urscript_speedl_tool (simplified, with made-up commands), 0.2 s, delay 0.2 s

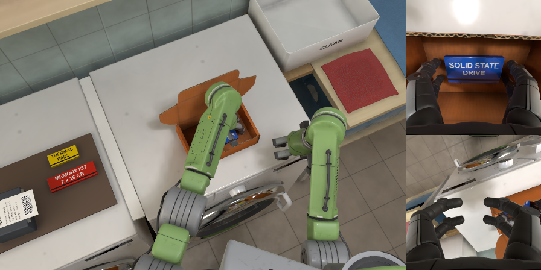R 259 1156 412, -12 98 13, -99 -11 -11, 34, tips 19 -25 130, 18 25 130, -18 25 130, -18 -25 130. L 56 1252 498, 0 100 0, -91 0 -42, 123, tips 18 70 147, 18 -69 147, -18 -70 147, -18 70 147. Base. Camera 1274, 0 93 37, 100 0 0

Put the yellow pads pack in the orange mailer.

right: speedl(in_tool([0.000, 0.000, 0.000, 0.00, 0.00, 0.00]), a=5)
right: rq_move(186)
right: set_thumb([0.000, 0.000, 0.000])
right: set_index([0.000, 0.000, 0.000])
right: set_middle([0.000, 0.000, 0.000])
right: set_ring([0.000, 0.000, 0.000])
left: speedl(in_tool([0.013, 0.014, -0.141, 0.00, 0.00, 0.00]), a=5)
left: rq_move(6)
left: set_thumb([0.000, 0.000, 0.000])
left: set_index([0.000, 0.000, 0.000])
left: set_middle([0.000, 0.000, 0.000])
left: set_ring([0.000, 0.000, 0.000])
set_base([0.000, 0.000, 0.00])
